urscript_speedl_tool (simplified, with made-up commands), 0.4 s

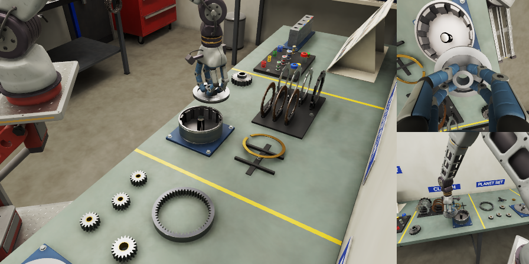R 34 516 889, 0 100 0, -61 0 79, 12, tips 19 -13 145, 18 15 145, -18 19 146, -18 -18 146. Base. Camera 1524, -1 62 79, 100 1 0

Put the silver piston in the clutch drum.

speedl(in_tool([0.149, -0.068, 0.051, -0.01, 0.00, -0.12]), a=5)
rq_move(255)
set_thumb([0.000, 0.000, 0.000])
set_index([0.000, 0.000, 0.000])
set_middle([0.000, 0.000, 0.000])
set_ring([0.000, 0.000, 0.000])
set_base([0.000, 0.000, 0.000])
